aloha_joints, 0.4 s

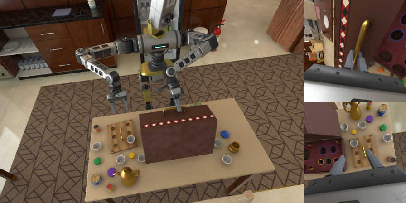R joints 111 74 -110 117 -104 65 42, 473 -314 258, 48 4 -88, 9 -100 0, 65. L joints 116 7 -113 83 -105 71 -8, 585 14 331, 66 12 -74, -74 2 -67, 12. Torso joints 449. Base. Camera 1142 -188 1105, -64 7 -77, 16 99 -5
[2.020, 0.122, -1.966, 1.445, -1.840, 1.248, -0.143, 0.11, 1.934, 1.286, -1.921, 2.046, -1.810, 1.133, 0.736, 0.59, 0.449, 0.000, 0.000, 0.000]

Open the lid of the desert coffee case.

[1.907, 0.002, -1.966, 1.033, -1.841, 1.147, -0.381, 0.06, 1.934, 1.286, -1.921, 2.047, -1.810, 1.133, 0.736, 0.59, 0.449, 0.000, 0.000, 0.000]
